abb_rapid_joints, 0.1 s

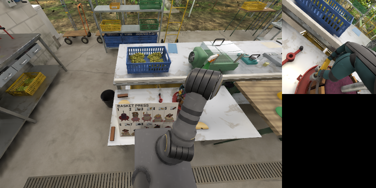R joints 11 29 -33 113 77 48 -96, 448 -183 199, -1 20 -98, 100 6 0, 19, tips 14 18 104, 12 61 105, 5 37 53. Torso joints 585. Base. Camera 12 155 807, 58 -2 -82, -4 -100 0
MoveAbsJ [11.0,28.7,-33.0,113.4,76.7,47.8,-96.0], vmax, fine, tool0;
g_MoveTo 18.9;
Set_thumb [14.2,17.7,104.2];
Set_index [11.9,61.1,104.8];
Set_middle [5.3,37.3,53.2];
Set_torso [585.1];
Set_base [0.0,0.0,0.0];

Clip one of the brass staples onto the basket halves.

MoveAbsJ [12.8,31.9,-31.2,113.3,80.1,47.7,-100.4], vmax, fine, tool0;
g_MoveTo 3.8;
Set_thumb [16.8,55.6,86.5];
Set_index [18.6,22.6,86.4];
Set_middle [5.3,37.4,53.1];
